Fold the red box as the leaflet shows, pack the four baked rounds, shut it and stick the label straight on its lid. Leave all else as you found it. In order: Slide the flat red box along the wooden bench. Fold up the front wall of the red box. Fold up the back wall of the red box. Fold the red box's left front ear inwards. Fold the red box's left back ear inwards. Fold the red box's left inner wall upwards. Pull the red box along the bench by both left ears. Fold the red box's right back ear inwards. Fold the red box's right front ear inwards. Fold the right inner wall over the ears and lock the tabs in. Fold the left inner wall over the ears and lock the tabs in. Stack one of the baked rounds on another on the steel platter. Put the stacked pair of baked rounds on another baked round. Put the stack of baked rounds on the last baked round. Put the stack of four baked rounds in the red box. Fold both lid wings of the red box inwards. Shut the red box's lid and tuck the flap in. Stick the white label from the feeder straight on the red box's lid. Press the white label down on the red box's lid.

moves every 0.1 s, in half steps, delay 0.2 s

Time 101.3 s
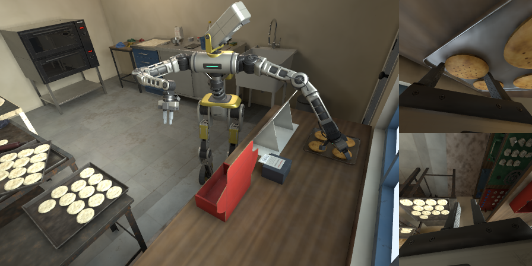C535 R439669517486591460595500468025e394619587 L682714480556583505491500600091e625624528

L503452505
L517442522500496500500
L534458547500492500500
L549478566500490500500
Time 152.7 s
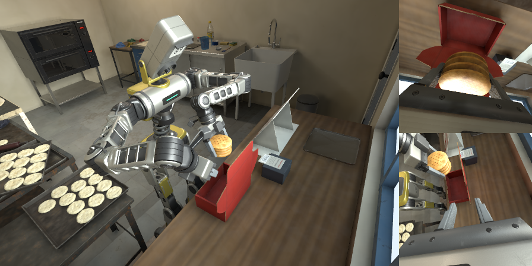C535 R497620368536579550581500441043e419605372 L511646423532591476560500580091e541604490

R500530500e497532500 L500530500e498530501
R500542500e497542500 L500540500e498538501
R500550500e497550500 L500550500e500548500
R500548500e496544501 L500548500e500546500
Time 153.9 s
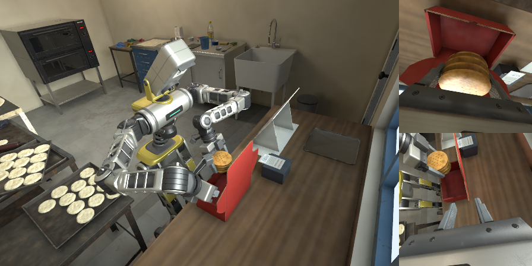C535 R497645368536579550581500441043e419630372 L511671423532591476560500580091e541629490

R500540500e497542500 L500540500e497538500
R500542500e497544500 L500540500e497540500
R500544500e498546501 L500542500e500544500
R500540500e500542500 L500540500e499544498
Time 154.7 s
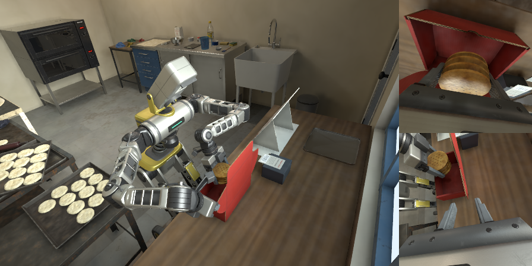C535 R497661368536579550581500441043e419646372 L511688423533591476559500580091e541645490

hold
hold
hold
hold
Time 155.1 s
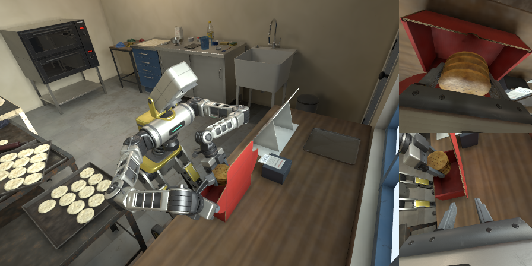C535 R497662368536579550581500441043e419647372 L511689423532591476560500580091e541646490

L503502498
L519510488
L531520478502498499500
L528538481
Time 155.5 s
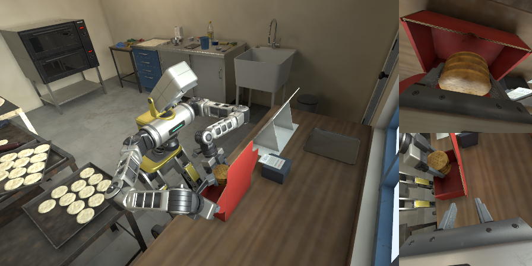C535 R497662368536579550581500441043e419647372 L511689423533591476560500580091e541647490

L516554488
L508562494
L502564499
L500564500
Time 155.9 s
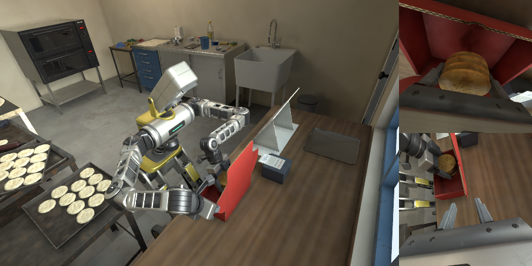C535 R497663367536579550581500441043e419647372 L516699419533591477559499581091e541652490

L498558501
L498544501
L498530501
L500516500
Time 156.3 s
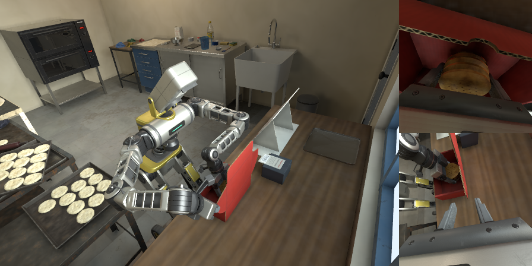C535 R497663367536579550581500441043e419647372 L517712419533591477559499581091e541658490

L500506500500500500519
hold
L500502500
hold
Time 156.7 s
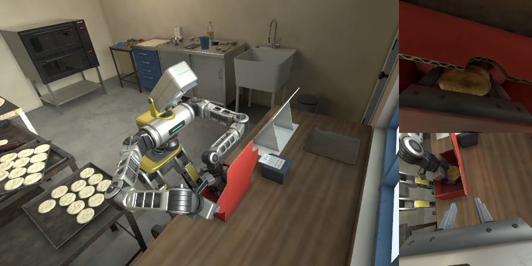C535 R497662368536579550581500441043e419647372 L517714419533591476559500581109e541659490

L500494500
L500454500
L500410500
L500388500e501448502
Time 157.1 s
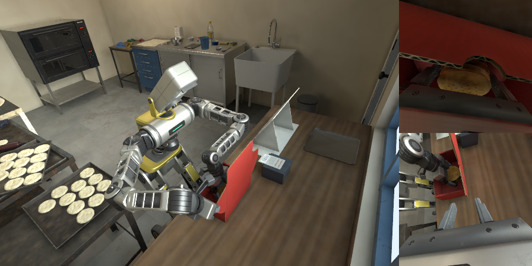C535 R497663367536579550581500441043e419647372 L517711419533591476559500581110e541657490

L501390502500500503494e501448504
L509396515499492508500e508452517
L520404535497484515481e521462537
L538436565492472526500e539472573
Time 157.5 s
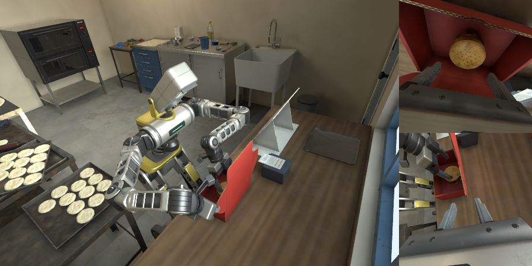C535 R497662367536579550581500441043e419648372 L517690419532592476559501581103e541649490

L550464587491460537485e551490605
R501500502 L556474598490454543500e550508623
L555476599490454543486e540524626
L556478598490454543500e528530630
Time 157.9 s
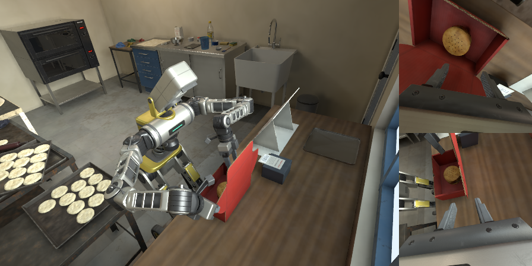C535 R497663368536579550581500441043e419647372 L527676437514596476531519593074e551643512

L557478595492454545489e514526626
L557476580493452546500
L557478560493448546495
L556480533496448546500
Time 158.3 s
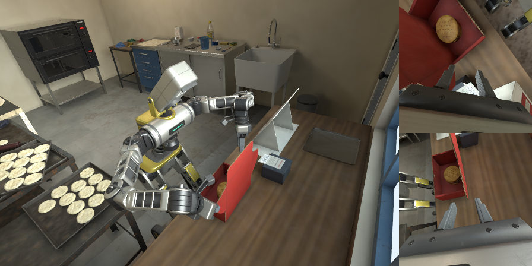C535 R497662368536579550581500441043e419647372 L537672455494596471496529596049e555648532

L553480509497448545500
L552480485500448546500
L549480472502448544500
L543484467501454540500
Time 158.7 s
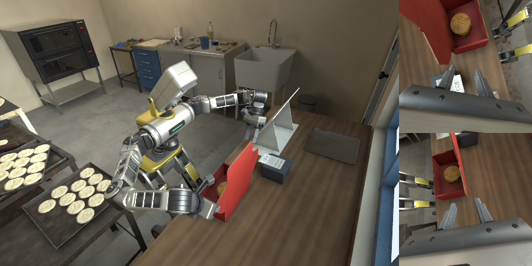C535 R497662368536579550581500441043e419647372 L550666460473588460446520582045e554651545

R497502500 L538486470500460533500
R497502500500502497500 L528490478501472524500
R497500500 L516492485499482516500
R498500501500500500500 L507496492
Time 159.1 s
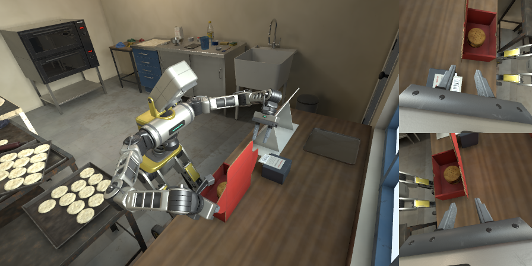C535 R497663368537579549580500441043e418647372 L559663454464580452422502562045e555651541

hold
R500500500 L501502502500500500500
L500500500
R502504503498500501497 L498506497502500499496
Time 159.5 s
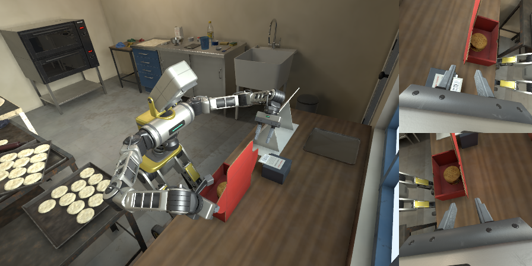C535 R497663368537579549580500441043e418647372 L559663453464579450419500559045e555651540

R516532521489500509497 L484532479503498498500
R531560537479498516490 L470560462503498498489
R532564538480498513500 L468566459503498498500
R526552530486500508492 L474554467503500498492
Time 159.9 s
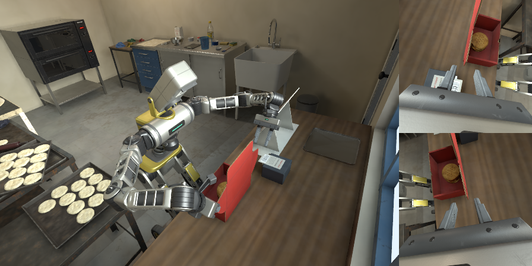C535 R499667371533583545581500441030e418648372 L557667450465580451419500558030e555652539

R512530516 L485528481
R505512506498500501478 L495510494500500500478
hold
hold
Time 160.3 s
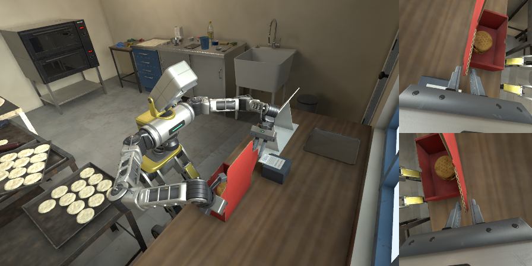C535 R504677376528588538581500441003e421650372 L553676444466581452419500558002e555656536

hold
R498498501500504500500 L498500501500496500500
R492498509500526500500 L489500506500474500500
R484500518500548500500 L479500509500452500500
R483500524500560500500 L472500509500440500500e495486555
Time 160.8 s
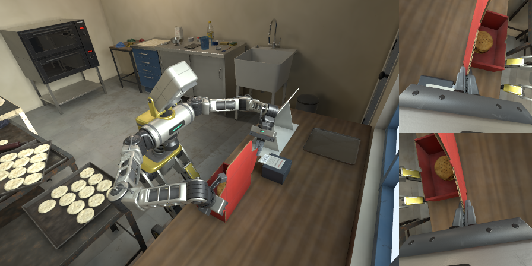C535 R504677376528588538580500440002e421650372 L553676444467581452418500557002e555657537

R487500525500562500500 L474500505500438500500
R492500526499562498500 L477502503499438498500
R498500527499560498500 L479502499499438498500
R508502527499560496500 L485502494498438497500
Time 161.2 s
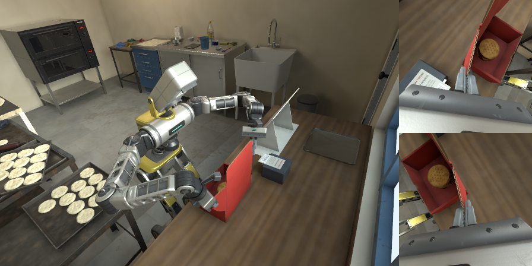C535 R500677381543588521545499411002e407650372 L547676446492581441401501515002e554654548

R517504525498562494500 L491504489498440497500
R524502524498562494500e524482499 L495504484495440496500
R530504522499560493500 L500506480495438496500
R536504523500560490500 L504506476492440496500
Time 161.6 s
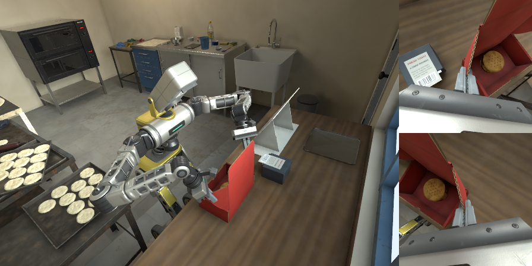C535 R501677385550587501506498400002e406650372 L544677445517579441403502475002e554651545

R539506520499560488500 L509508473491440495500
R549508517499560486500 L518510471488440494500
R557510514498556484500 L527512469485444491500
R561514506493538478500 L539516475483462485500
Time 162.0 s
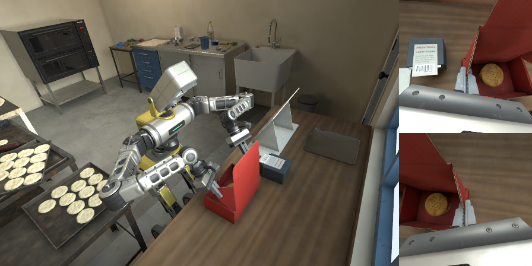C535 R509678391550582474456498410002e421646372 L545678440548574452428502431002e555650526

R556518497488520474500 L549520482481482479500
R543522494483506475500 L545524490482494476500
R533522494482500476500 L536524497483500475500
R522522496483498478500 L524522499486502475500
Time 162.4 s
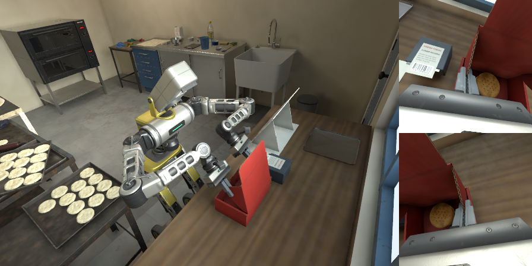C535 R521681391555571456436502423002e433650374 L553681435566561456446498416002e554654522

R513520497485498481500 L518520501488502479500
R509518498488498484500e498516501 L511518501489502483500e499506506
R507516499489498486500e497514500 L507516499491500485500e503460490
R504512499493498491500e496512498 L507512499494500489500e498430481
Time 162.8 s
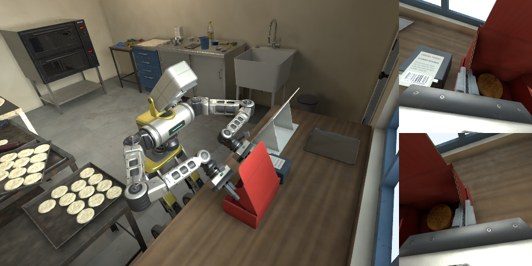C535 R526685391566555448437502422002e433654374 L558685435574543448443498418002e555658525

L506506501e498452491
R500502500500500500500 L504502502502498499500
hold
hold
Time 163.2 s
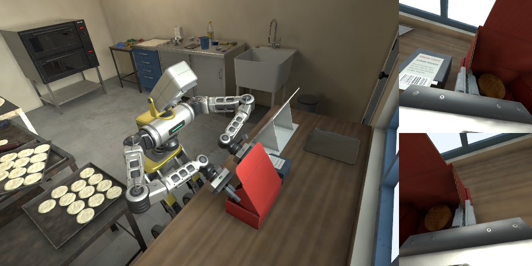C535 R526687391569548446438502421002e433656374 L559687435576536446442498418002e555649524

R500502500500500500516
hold
hold
hold
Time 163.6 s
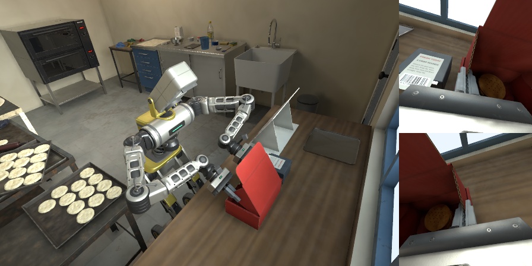C535 R526687391569548446438502421018e433656374 L559687435576536446443498418002e555649523

R486488511
R461470531
R444450541499494506504e479466493
R440436537495484519500
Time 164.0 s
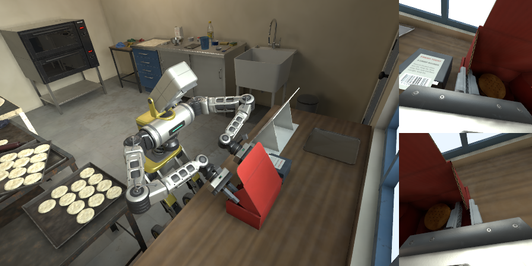C535 R525687392569548446438502422018e432656374 L559687435576536446443498418002e555649523

R450428521489472531508
R465428504485462542500
R482426494483456549508
R494428492484454551500
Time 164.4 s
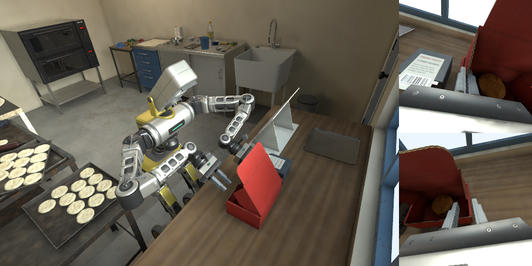C535 R512672399568556454451488413031e423643373 L559687435576536446443498418002e555648523

R509432495483452549507
R527438499481450548500
R547446502480448546506
R562452502480448543500
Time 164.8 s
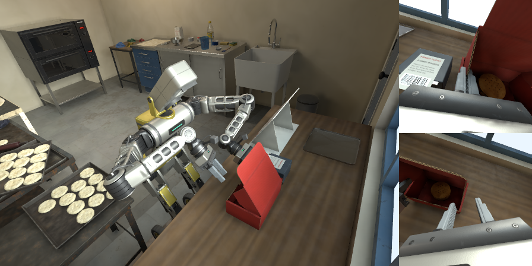C535 R512657397558575467492465407046e425632375 L559687435577536446443498418002e555648523

R572456505480448543506
R575460505479450542500
R573472506483452536500
R571494510489458531500
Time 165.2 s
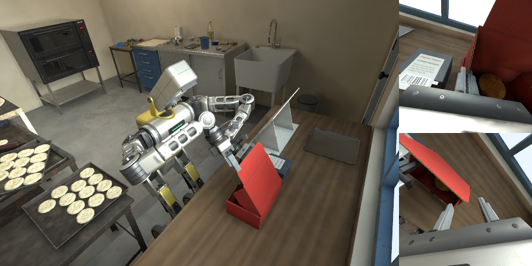C535 R526646398542587475539458418058e445623385 L559687435577536446443498418002e555648523

R566518517491466525500
R556538523495472519500
R530546525499480511503
R497542525501490504500
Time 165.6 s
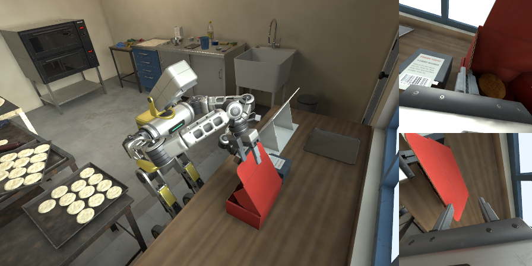C535 R541646402528594479570465438058e461622398 L559687435577536446443498418002e554648523

R478538520501498502500
R478546517504500505500
R486554511506500508500
R495558504509500511500
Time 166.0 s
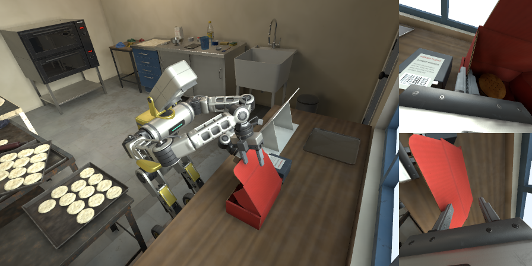C535 R540655407526595481575468442060e460625396 L559688435577535446443498418002e555649523

R503560498511502514500
R511558491512502516500
R519552485511500514500
R525544480510500513500
